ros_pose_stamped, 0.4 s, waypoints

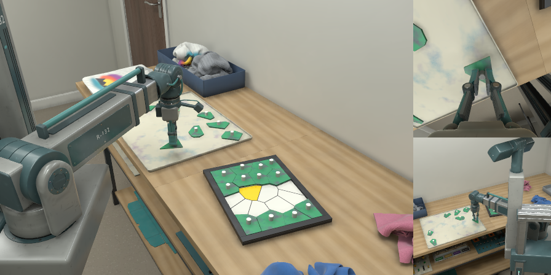R 296 478 68, -1 0 -100, -2 -100 0, 12. Base. Camera 452 -683 743, -3 87 -50, 100 2 -3
pose: {position: {x: 0.2956, y: 0.4780, z: 0.0683}, orientation: {x: -1.000, y: 0.008, z: 0.004, w: 0.002}}
gripper: {position: 0.0118}
base: {forward: 0.0000, left: 0.0000, turn_left: 0.000}

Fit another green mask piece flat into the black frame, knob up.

pose: {position: {x: 0.4184, y: 0.4079, z: 0.0685}, orientation: {x: -0.958, y: -0.286, z: -0.001, w: 0.000}}
gripper: {position: 0.0000}
base: {forward: -0.0001, left: 0.0002, turn_left: -0.001}
